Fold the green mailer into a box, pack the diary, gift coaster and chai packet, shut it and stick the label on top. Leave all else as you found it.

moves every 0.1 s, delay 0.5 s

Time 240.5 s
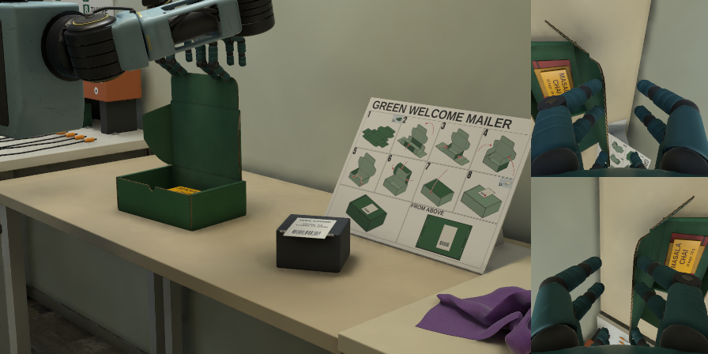C514 R478549712532588535440547435039t519473631i519527631m481527632r481473631e490512624 L452549736532588535560453565039t518527631i519473631m481473631r481527631e361501738

R499507499501500499500t500512495i500483493m500483492r500517493 L498507498501500499500t500488496i500517492m500517493r500483493
R496503494507500493500t500500501i500500501m500500501r500501500 L495502495507500494500t500501502i500496502m500498502r500502502
R492502490514500487500t500501500i500498499m500496499r500506498 L491502491515500487500t500502501i500502500m500499501r500499500
R488503487519500482500t500502499i500497499m500495498r500507497 L488503487520500482500t501500500i500504499m500501500r500496499
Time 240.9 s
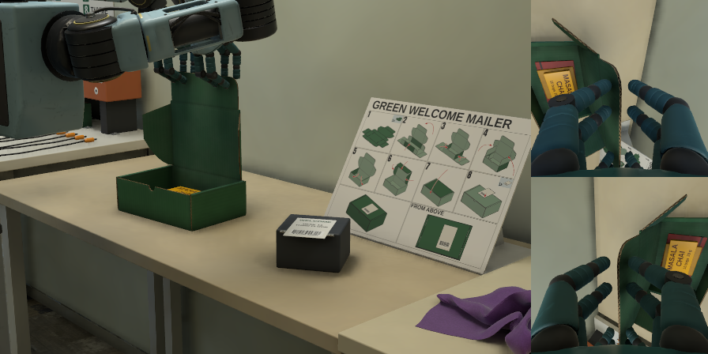C514 R476556710532588535440547435015t519484630i519515630m481513630r481486630e491515623 L450556734532588534560453565013t518515630i519486630m481485629r481515630e360504739

R487505486522500480500t500504499i500496499m500495499r500508498 L487505486522500480500t500495498i500509497m500507498r500491497e493497501
R487506486522500480500t500502500i500499501m500498500r500505499 L488506486522500480500t500503501i500494502m500496502r500504502
R488508487522500480500t500501500i500500501m500499500r500504499 L489507487522500480500t500504502i500492503m500494503r500506502
R489510488522500480500i500502501m500500501r500503499 L490509488522500480500t500505502i500491503m500493503r500506502
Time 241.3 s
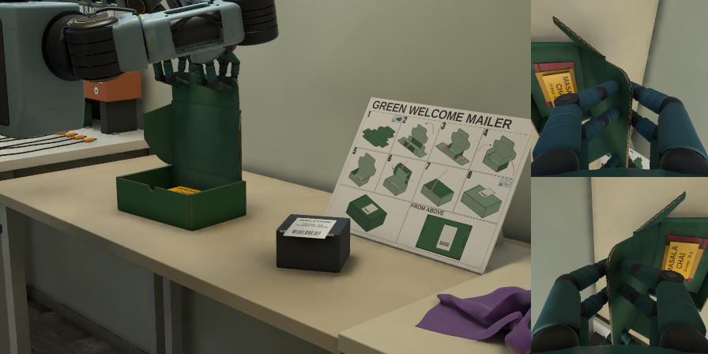C514 R476558710533587537441550436001t519490629i519507628m481507628r481490629e492516622 L450558734533587536559451564001t518509629i519492628m481492628r481509628e360504740

R490512489522500479500t500501500i500503501m500502501r500502499 L491511489522500480500i500495502
R490514490522500480500t500501500i500504501m500503502r500502499e495516518 L490513488521500480500t500501500i500499500m500499500r500501500
R489517489522500480500t500501500i500504501m500504502e492518524 L489515487521500481500t500499500i500502500r500499500
R487520487520500482500t500501500i500503501r500502499 L488518486519500483500
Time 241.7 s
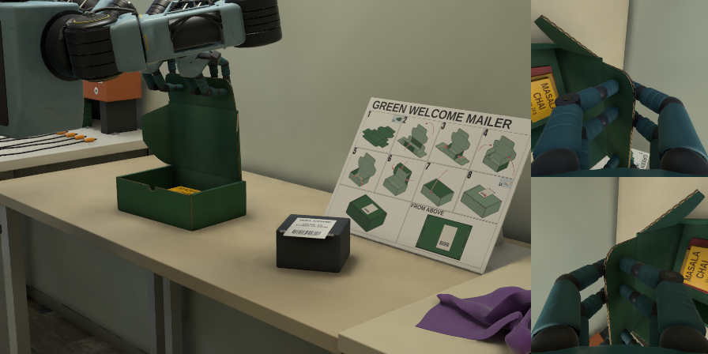C514 R472559706551566555455575451002t519489630i519507628m481507628r481489630e494518618 L446559730550566556545425548003t519511629i519491629m481491629r481510630e357503740

R486522486518500484500m500502501r500502500 L487521485518500484500r500497500
R488522487515500486500 L488522487515500486500r500498499
R490521489514500488500e490534515 L494522484511502488500t500499499i500500499r500498499e515555499
R492520491513500488500e493544504 L494521489511500489500r500498499e478591512
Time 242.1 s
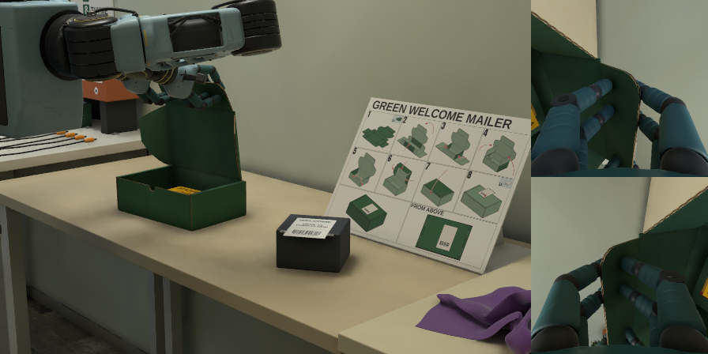C514 R469561702563537568475593472007t519486631i519510629m481508629r481486631e493522621 L443562727563537569525407527016t519516631i519484632m481485632r481516632e363507739

R493524493515500487500e493558493 L492524495515498487500e464603510
R495529496517501484500t500499500r500501500e489563488 L490529502519497485500t500499500e467593498
R501531501519500482500e485560488 L496532506522498483500e481568487
R506531505519500482500t500502499r500503499e483550491 L503531508521500483500t500496499e489552483
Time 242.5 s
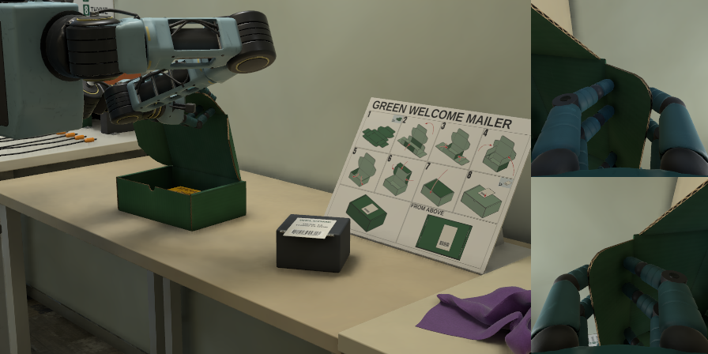C514 R465568698567509573494600493010t519486631i519512630m481511630r481486631e490529629 L439568722568509573506400507013t519515631i519486632m481486631r481515632e376516736

R506522506514499486500t500506498i500497499m500497499r500508497e487532494 L505523508516500488500r500494499e494533487
R504513504t500509497i500493498m500493498r500513495 L503514506t500493498r500493498
Rt500510497i500492497m500492497r500515494 Lr500493498
L499502501t500495499r500495498
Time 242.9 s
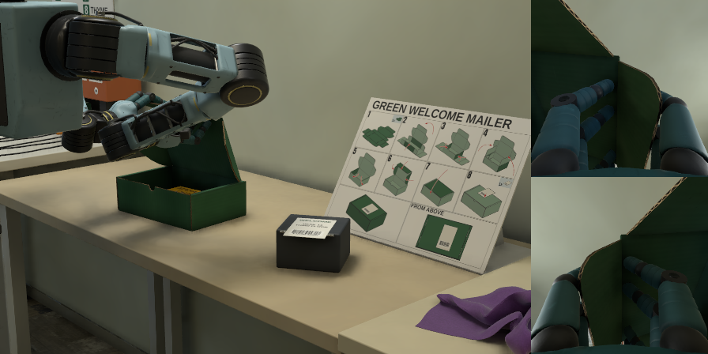C514 R462574696567487573509599510013t519484632i519513630m481511630r481484632e487546629 L437574719567488573490401492015t519516631i519486631m481486631r481516631e369545738

Rt500503499i500499499m500498499r500506498 Lr500496499
Rt500501500i500501501m500500501r500504499
Ri500502501m500501501r500502500 Lr500497499
R499498499497501503500t500501500r500501500 L499498500497500503500t500507500i500492500m500492500r500507499
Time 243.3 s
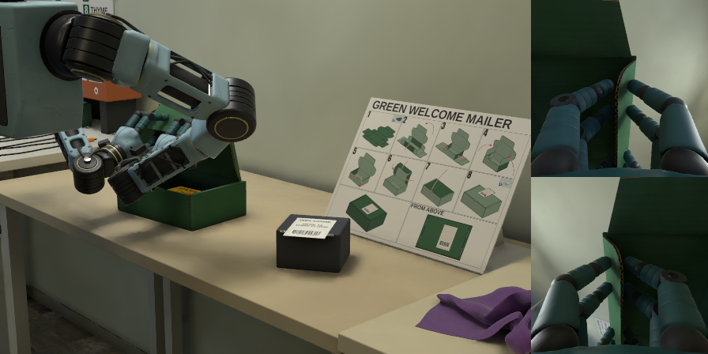C514 R464582698563462568526593528006t519487630i519509629m481508629r481487630e482559626 L439582721563463568474407473012t519514631i519486631m481486631r481515631e366559733

R497490496487501512500t500501500i500499500m500499500r500501500e510500480 L497491497487499512500t500521500i500480500m500480500r500522499e479499509
R495481495478501520500t500499499i500500499m500501499r500499499e515501464 L495482495478499520500t500529499i500478500m500478500r500529499e465500513
R496473495472500526500t500497499i500503499m500503499r500497499e516500459 L496473496472499525500t500520500i500483500r500521500e458500512
R499469498471499527500t500493500i500507500m500509500r500494500e514492470 L498469498471501526500t500508500r500510501e469492512
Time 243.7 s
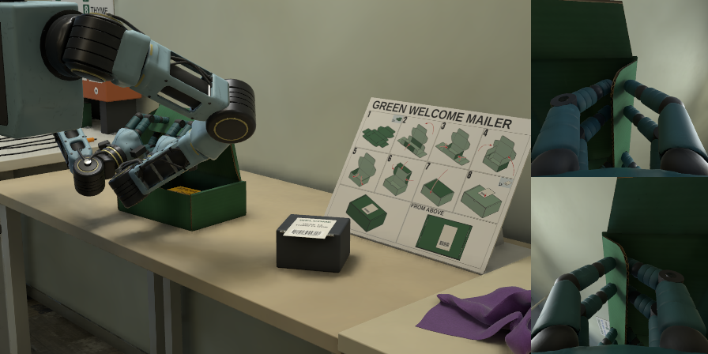C514 R464582697562462568526593528004t519488630i519508629m481508630r481489630e482559626 L438582721563463568475407472011t519512631i519486631m481486631r481513631e366559734

R502468501470499528500t500479500i500521501m500522501r500479500 L501468502470501527500r500502501
R503467503470499528500t500472500i500525502m500526501r500471499 L503467503470501527500
R501464503470499528500t500482501i500521502m500521501r500476500e509472509 L503465502470501528500e508471510
R500465498472501529500i500513501m500513500r500490500e507473513 L498466501468499526500e512473508
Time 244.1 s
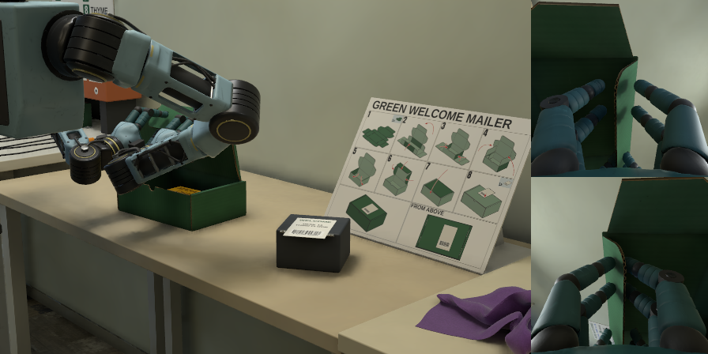C514 R463579697568484572511599511005t519487630i519509629m481508630r481487630e486560618 L438579721566485573490401489050t519534631i519468631m481469631r481533630e357559737

R504473491479506533500t500501500r500500501e504481508 L491473503465494519500e507481505
R510483485485512536500t500501500i500503500e506485497 L484483508463488512500e496485505
R515490482489517538500e509480487 L481490513462483507500e486480508
R517492481490519538500i500501500e512472480 L480492516461480506500e478472511
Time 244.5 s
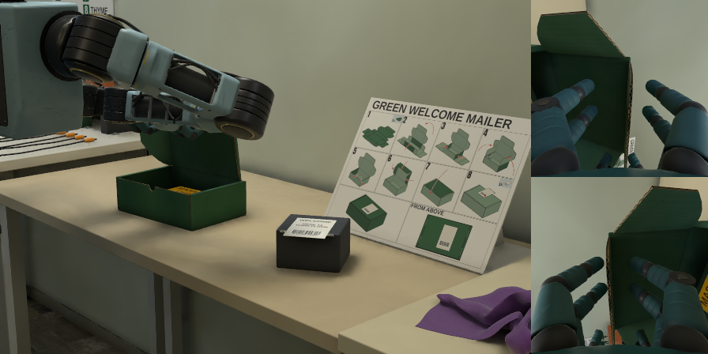C514 R464571697566527570482596480038t519469631i519524630m481525631r481471631e490555614 L438571721565527571518404520059t519538631i519463631m481463631r481538631e353555740

R518492482491520538500e512472476 L480492517461479506500e475471509
R518493482491520538500e508481476 L481493517460479506500e475481506
R519494484490520539500 L482494518461480506500
R520497486490520539500 L485497519460480506500
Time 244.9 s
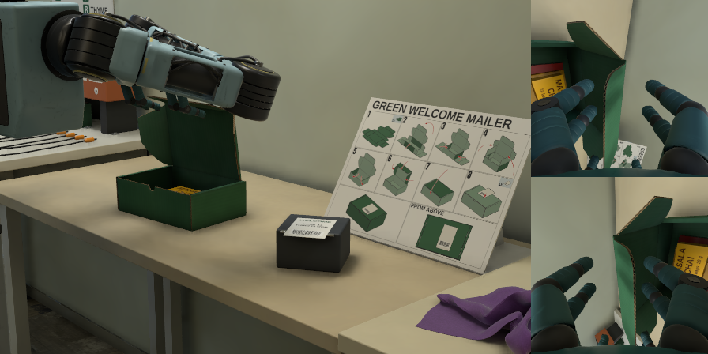C514 R465562695551566555448574459058t519462631i519536631m481537631r481461631e492548616 L436562722550567555538426556059t519538631i519463631m481463631r481538631e355547742

R521499490490520539500 L488499520461480506500
R521501493490520538500 L491501520461480506500
R521503497491520538500 L495503521462481506500
R521506500491520537500 L498505521462481506500
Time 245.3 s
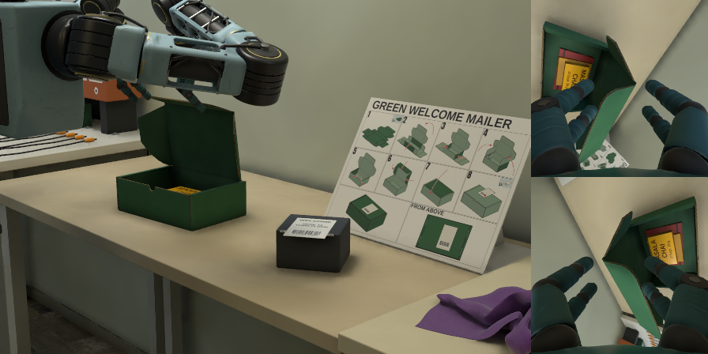C514 R472560688522591536411534470059t519462631i519537631m481537631r481463631e496539607 L428560728534591524522467592059t519538631i519463631m481463631r481538631e345538745

R522508505491519537500 L503508522462481506500
R522511508491519537500 L506511523462480506500
R522513512491519537500 L510513523462480506500
R522514514491520537500 L512515523462480506500
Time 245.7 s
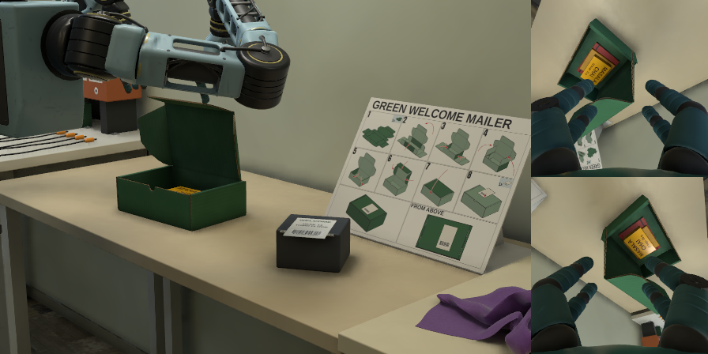C514 R477559685489596525401492489059t519462631i519537631m481537631r481463631e496541604 L425559733526596491503508600059t519538631i519463631m481463631r481538631e342540745

R522515515491520537500 L513515523462481505500
R519514513492518534500 L511514520466483505500
R512509508495512522500 L506510513478488503500
hold
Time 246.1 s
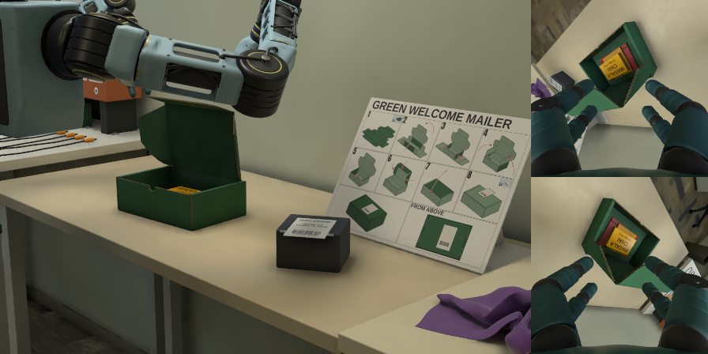C514 R484561686453585522415449514059t519462631i519537631m481537631r481463631e495544605 L425561740525585454480551584059t519538631i519463631m481463631r481538631e344544744

L499500499498498500500
R498499498500500500500 L499499498
hold
hold
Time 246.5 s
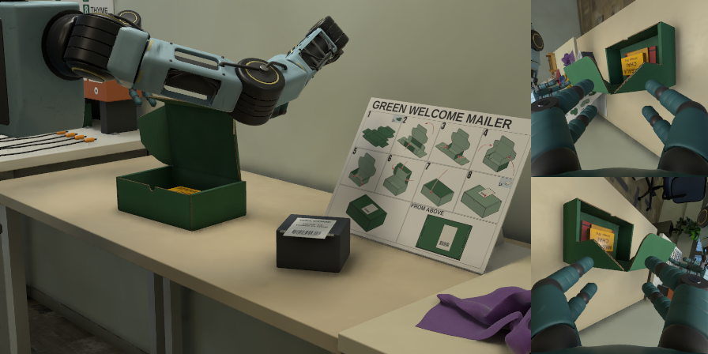C514 R491566691425560528450421537059t519462631i519537631m481537631r481463631e493549612 L430566748533560427460579546059t519538631i519463631m481463631r481538631e351548743

hold
R490504503500496499500 L503503490501504500500
R480508506501491498500 L507507481501508499500
R472511510501488498500 L511511474502512499500
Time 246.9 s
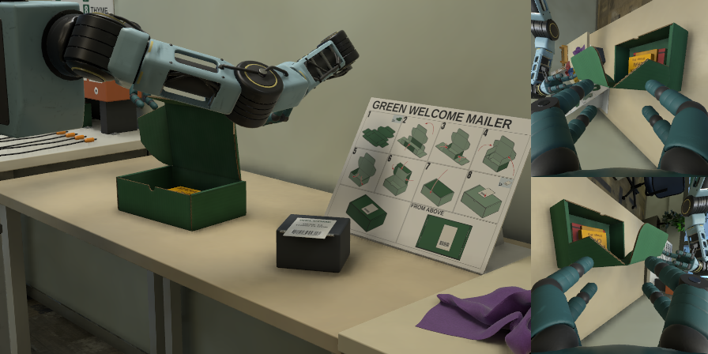C514 R492566692422554531460418541059t519462631i519537631m481537631r481463631e492550613 L431567749537553424457582537059t519538631i519463631m481463631r481538631e352549742

R472511511501488498500 L513511473502512500500
R474509514496490494500 L515509476506510504500
R477506516492493490500 L518506478510506509500
R478504518489496486500e495485526 L520504480513504512500e526485497
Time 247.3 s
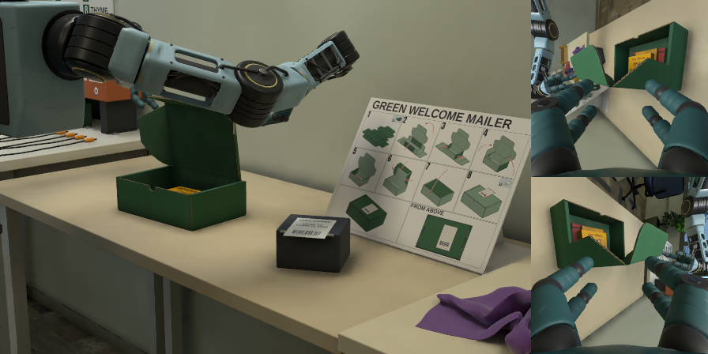C514 R492567692421554530459418540059t519462631i519537631m481537631r481463631e492550614 L431567749536554424457582537059t519538631i519463631m481463631r481538631e353549742

R480503518488498485500 L520503481514503514500
R483503514488499484500t500501500 L515503485514501513500
R488503509489501483500 L510503489515499513500
R491504506490502483500 L507504492516497512500t500498500
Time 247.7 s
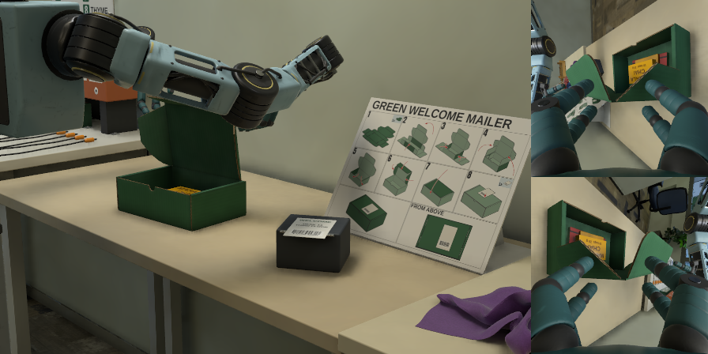C514 R483571696419556519452419534059t519462631i519537631m481537631r481463631e489551620 L435571740525556421462581545059t519538631i519463631m481463631r481538631e359550740

R492504505490503483500t499503500 L506504493517497512500t500497500
R492505506490503483500t499502500i500498500m500498500r500502500 L506505493517497512500i500504500m500506500r500496500
R492505505491503482500t500507500i500491499m500490500r500509499 L505505493517497511500t500493499i500510499m500510499r500490499
R487506497497500483500i500490499m500490500 L498507487517499504500r500491499
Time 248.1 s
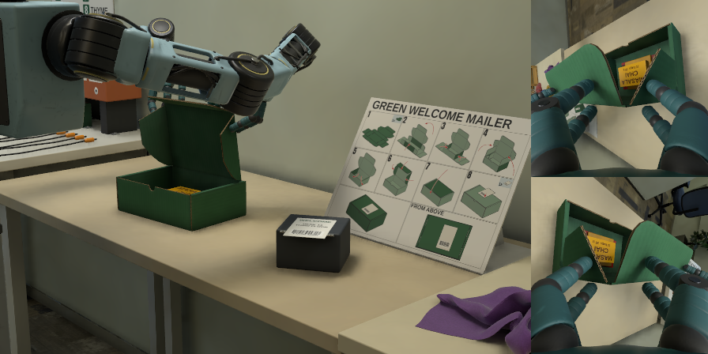C514 R477573702430571506438434542060t519461631i519537631m481537631r481462631e488546628 L442573734512571430453566559061t519539631i519463631m481463631r481538631e367546739

R483508488504498483500r500508499 L490508482517502497500
R479510480510497484500t499508499i500493499m500493499r500506499 L483510478517503491500t499492500i500507500m500504500r500496500
R478512478514497484500t499509499i500493499m500493499r500505499 L481511477517502488500m500503500r500497500
R479514478515498485500t499507499i500496500m500497500r500501500e513510461 L481514477516501487500t499494500i500503500m500500501r500501500e460509510
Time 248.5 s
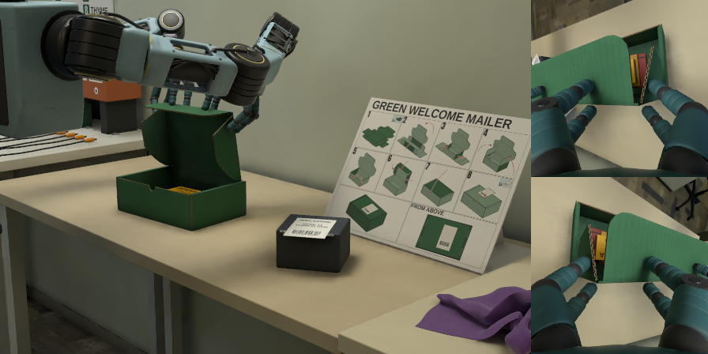C514 R475574704445584498428454551062t519459631i519537631m481538631r481463631e486543632 L444574733502584445443546568062t519541631i519462631m481463631r481537631e371542738

R481516479515498485500t499506500i500499501m500500501r500497501 L482516479516501486500t500496500i500501500m500498501r500504500
R482518480514499485500t499505500i500501501m500502501r500494501 L483518480516501487500t500497500i500499500m500496501r500505500
R482520481514499485500t499504500i500502500m500503501r500494501 L483520481517501487500i500499501m500495501r500505501
R483521483514499485500t500503500i500502500m500504501r500494500 L484521481517500488500t499498500i500498501m500495501r500504501
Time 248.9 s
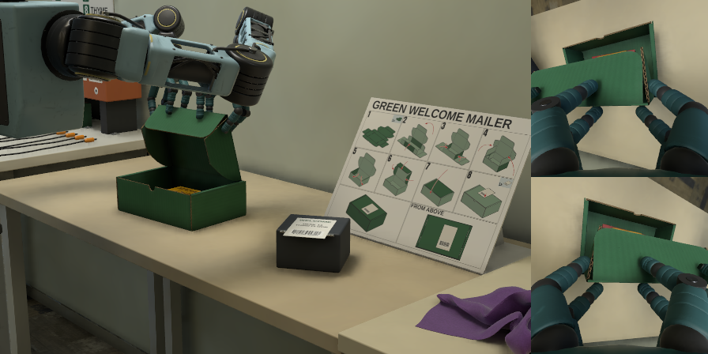C514 R471576701464593499420469551056t519459631i519532630m481531630r481471630e489543627 L442577728502593463443532576056t519540631i519467630m481471630r481529630e366543740

R483522484514499484500i500502500 L485522482517500488500m500495501r500504501
R483525484513500484500t500503500i500502500m500504501r500497500 L486525482517500488500i500499500m500495501r500503500
R484527485512500484500r500498500 L487527483517500489500i500499500
R486525488510500486500t499506500i500498500m500501500r500502500 L489526486515500491500t500497500
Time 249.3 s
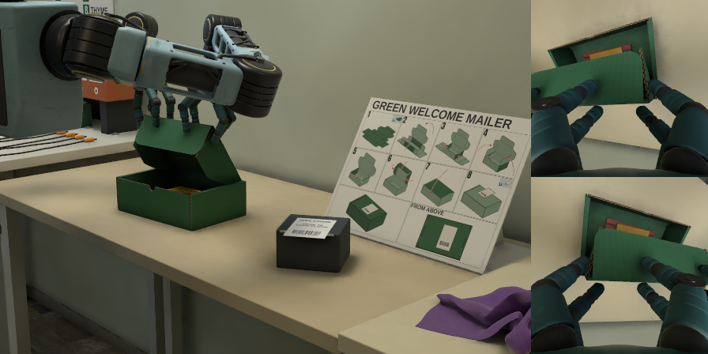C514 R464582694484597519414477545057t519459631i519532631m481531630r481470631e493548611 L435582721520597485449524582057t519540631i519467630m481471630r481531631e349547743

R489522491508500489500t499510499i500492499m500495499r500507499 L492522489512500493500i500501500
R491519493505499492500t499514499i500487498m500490498r500513498 L494520491508500495500t500495500i500504500m500499500r500497500
R493518495503499493500i500487498m500490499 L495519492507501497500t500493500i500506500m500501500r500495500
R494519495501499494500t500512500i500491499m500494500r500505500 L496519494506501499500i500507499m500502499r500494499
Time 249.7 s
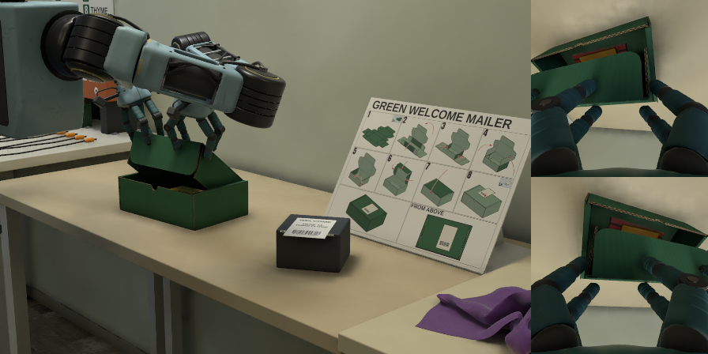C514 R459590689502594535410486542061t519457631i519535631m481532631r481465631e493551602 L430590716534594505451514586061t519541631i519464631m481469631r481535631e341550743

R495518496500499494500t500509500i500496500m500499501r500497501 L497519495505501501500i500505499m500501500r500496499
R497513497t500507499i500500501m500503501r500493501 L498514496503501501500t500494500i500503500m500499501r500500499
Rt500505499i500502500m500504501r500492501 Lt500495500i500501500m500498501r500503500
Rt499505500i500503500m500505501r500493501 Li500499500m500497501
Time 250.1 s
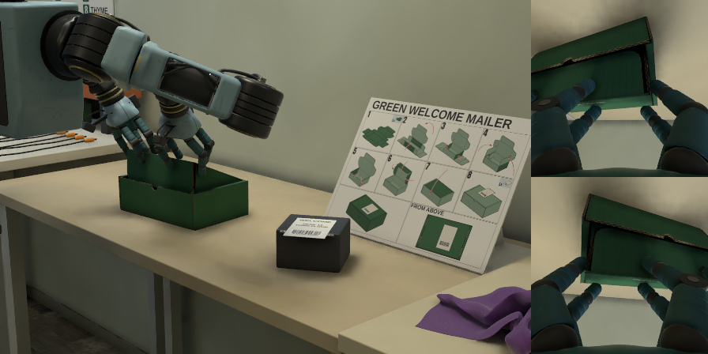C514 R456597686513589543409493541060t519457631i519533631m481531630r481471630e492554600 L428596713542589516452506587061t519542631i519464631m481469631r481536631e339553741

Rt499505500i500503500m500506501r500495501 Lt500496500m500496501r500504501
Rt499505500i500503500r500496500 Li500499500m500495501
Rm500506501r500497500 Lm500496501r500501500
Lt499494500i500501500m500498501r500499500
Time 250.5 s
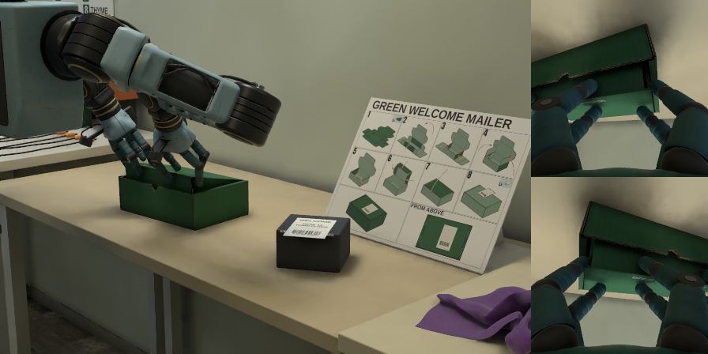C514 R455602685517588545408498539056t519458631i519530631m481528630r481473630e491557599 L427602711543588521453502588059t519542631i519466631m481470630r481530630e338556740

Rt500507500i500499500m500503501r500501500 Lt499493499i500504499m500500501r500496499
Rt500509500i500496500m500500501r500505500
R499500501496499501500t500510499i500494499m500499500r500506499 L501500500498500504500i500504500
R500499503489499504500 L502500501495499511500t500494500i500502500m500498500r500500501
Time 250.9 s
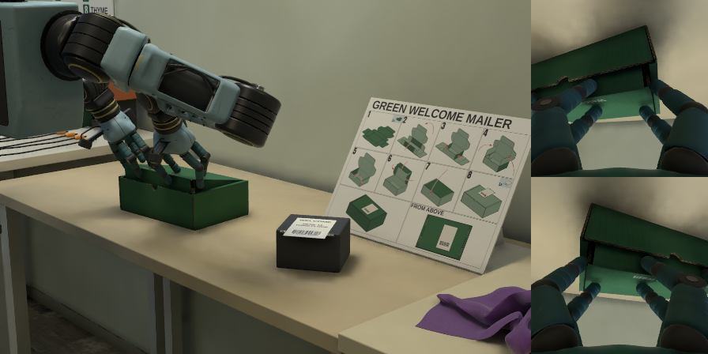C514 R455603685518588545408499540060t519457631i519533631m481530630r481467631e491557599 L427603711543588521454501589060t519542631i519466631m481470630r481534631e338556740

R502498504483500507500t499508500i500497500m500501500r500501500 L503499502492499517500i500501500m500497500r500502500
R502498505480500508500t499507500i500499500m500503500r500498500 L504498503490499520500t500495500i500499500m500496500r500503500
R502498504479500508500t499505500i500501500m500504501r500496501 L504498502490500520500t500496500m500495501r500503500
R500499503479499508500i500502500m500505501r500496500 L503499501489500520500m500495501r500503500
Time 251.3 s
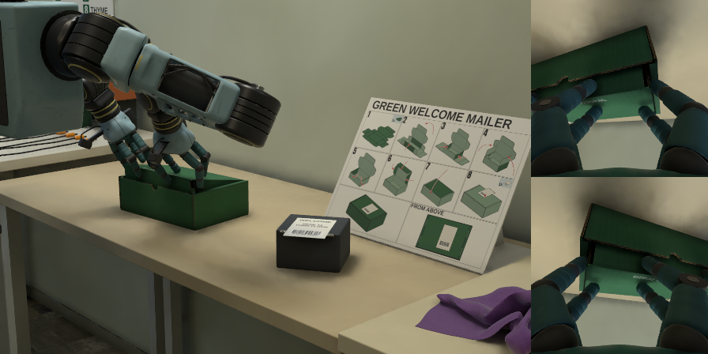C514 R455603685518588544408499540060t519457631i519533631m481530630r481466631e491557600 L427603711543588521454501589060t519542631i519466631m481470630r481532631e338556740

R500499502479500509500t500504500i500503500r500496500 L502500500489500520500i500499500
R499501502479500509500t500503500m500505501r500497500 L501501500489500520500
R500502502479500509500 L501502500489500520500t500498500m500497500
R500503501479500508500i500502500r500498500 L501504500490500520500r500501500
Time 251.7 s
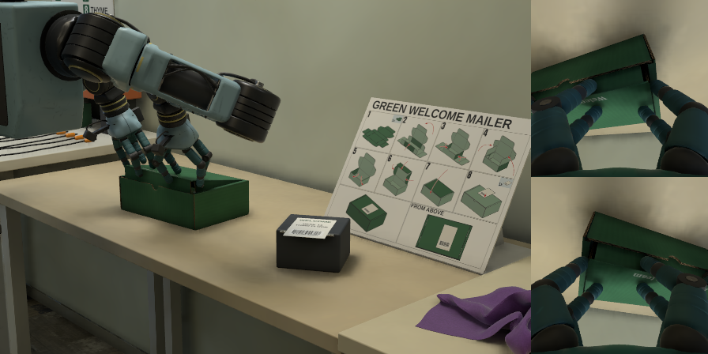C514 R456603685512594531408499539058t519458631i519532631m481530630r481470630e491556605 L427603712529595514453501588060t519542631i519466631m481470630r481533631e344555741

R500505501483500507500t500502500 L501505500492500516500t500499500i500498500m500496500r500502500
R499506500489500504500t500501500i500503500m500503500r500498500 L501506500495500511500
R499507500494500502500m500503500 L500507499497500506500m500496501
R499508499497500501500m500503500 L500508499
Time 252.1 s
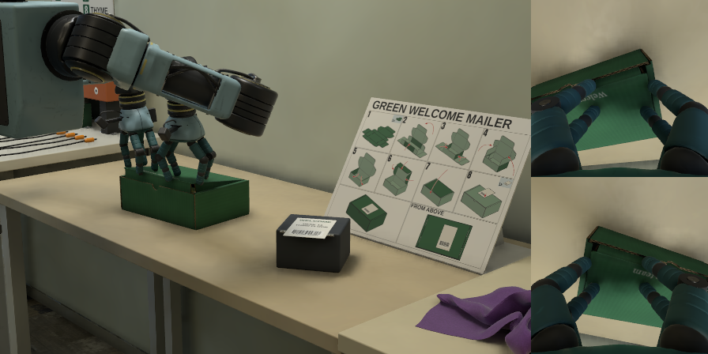C514 R456603686502600507408499539058t519460631i519534631m481534631r481466631e489555615 L428603712506600502453501588059t519540631i519465631m481467631r481535631e354554740

R499507499498500501500 L499507499499500502500m500497501
Lm500499500
Lm500501500r500501501
Rm500499500r500499501 L499501499r500501501
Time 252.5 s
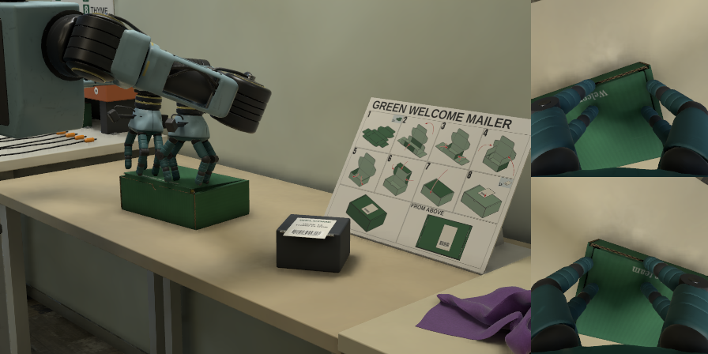C514 R456605686493599486408499539058t519462631i519536631m481535631r481464631e487555623 L428605712486599491453501588059t519538631i519464631m481464630r481536631e362554738

hold
Rt500501500i500499500r500501501 Lt500499500i500501500r500499501
R503487497500499499500t500512500i500488500m500488500r500512500e506489499 L498492501t500488500i500512500m500512500r500488500
R507465493501497498500e514471497 L496478502e498486506
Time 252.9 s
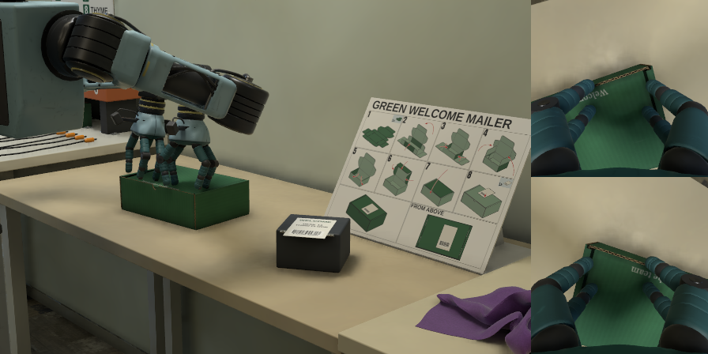C514 R456607686492598482408499539059t519462631i519537631m481538631r481463631e486556624 L428607712483598490453501588059t519538631i519463631m481461631r481537630e363555737

R517453484505492494500t500512500i500488500m500488500r500512500e522456485 L494464504t500488500i500512500m500512500r500488500e497475511
R527457472509484489500t500505500i500495500m500495500r500504500e525458468 L494457504t500488500i500512500m500513500r500488500e498469511
R538472462512477484500t500505499i500493499m500492498r500508498e523469449 L495465502t500488500i500512500m500513500r500488500e498473509
R545485456513474482500t500505500i500496500m500495500r500505500e518479435 L497479500t500489500i500512500m500513500r500488500
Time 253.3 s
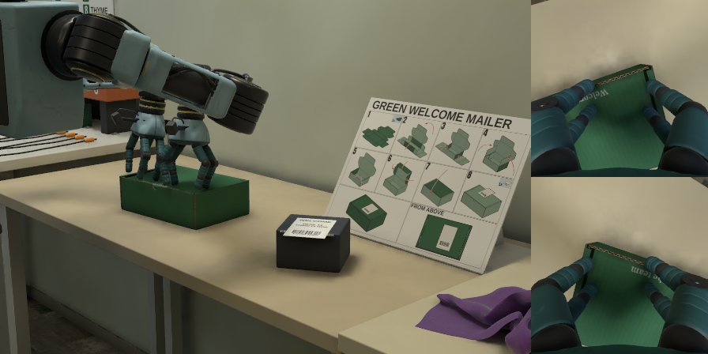C514 R455607686492598482408499539059t519462631i519537631m481537631r481463631e486556624 L428607712483598490453500588059t519538631i519463631m481462631r481537631e364555737

R548493454513473481500i500496500m500495500 Lt500497499i500505499m500506498r500494499
R548497454514473481500t500502500i500497500m500497500r500503500 L499498500t500492497i500513495m500514495r500487495
R548497454514473480500t500508497i500486496m500487496r500513496 Lt500497499i500504498m500505498r500496498
R548497454514473480500t500503499i500496499m500495499r500505499 Lt500492498i500511496m500512496r500489496
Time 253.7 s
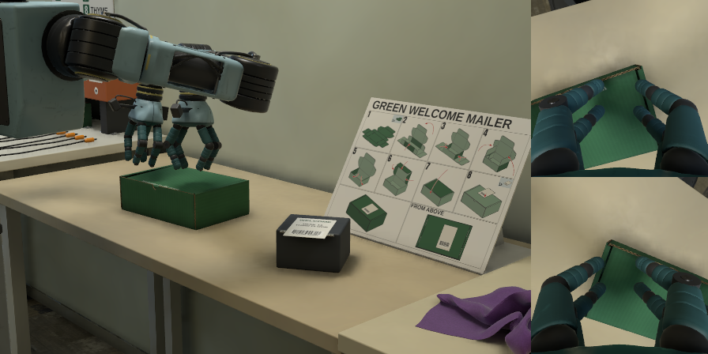C514 R461595682500599487405504531034t519475631i519526631m481526631r481475631e492544619 L427597713483598490453501588032t519524631i519476631m481475631r481525631e363548740

R550496460514473480500t500507498i500490497m500489497r500511497 Lt500503501i500495502m500496502r500505502
R554497470514473480500t500496502i500506502m500506502r500494502 Lt500498499i500504499m500504499r500496499
R555497491514473480500 Lt500503502i500495503m500496503r500505503
R554498513514473479500 Lt500496500i500504499m500505499r500495499
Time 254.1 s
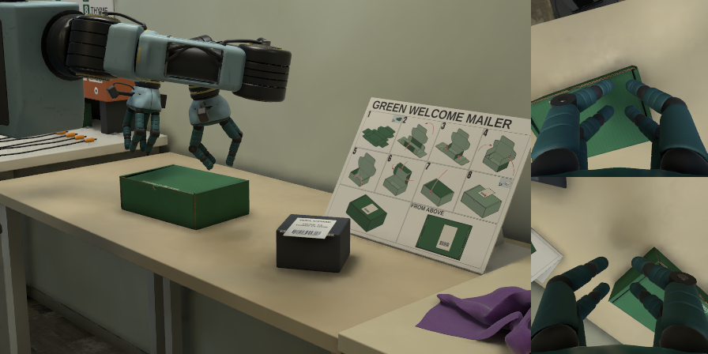C514 R479591666524596511403525499025t519480631i519521631m481520631r481480631e496537586 L426592714483598490453501588007t519512630i519489629m481489629r481511629e362544741

R542499535514473480500 Lt500492497i500511495m500511495r500489495
R525499550515473480500 Lt500502501i500497502m500496501r500503501
R501498555515473480500 Li500494503m500493502
R478497553516473480500
